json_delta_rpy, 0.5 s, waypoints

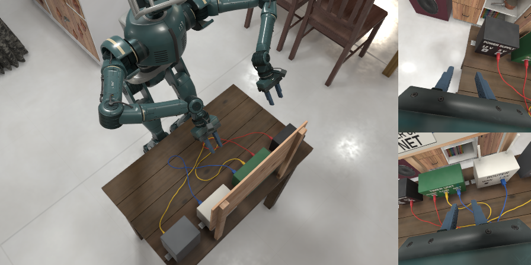R 555 -153 983, 63 -1 -78, -1 -100 0, 32. L 546 243 923, 60 0 -80, 0 -100 0, 50. Base. Camera 984 -654 2246, -36 34 -87, 69 73 0

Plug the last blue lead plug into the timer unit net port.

{"right": {"position": {"x": -0.4, "y": -0.4, "z": 2.2}, "rotation": {"roll": 0.0, "pitch": 0.2, "yaw": 0.0}}, "left": {"position": {"x": 0.1, "y": 0.0, "z": -0.2}}, "base": {"forward": 0.3, "left": 0.0, "turn_left": 0.0}}
